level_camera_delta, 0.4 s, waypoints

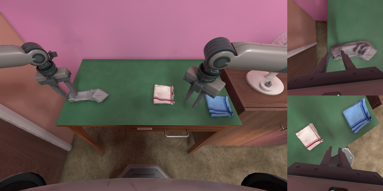R 214 491 313, 0 100 0, 70 0 -71, 27. L -400 567 413, 4 100 0, 98 -4 20, 50. Base. Head 0 54. Camera 711, 0 82 58, 100 0 0

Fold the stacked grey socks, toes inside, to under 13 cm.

R500500500500500500500 L503530500500500500500 B500500500
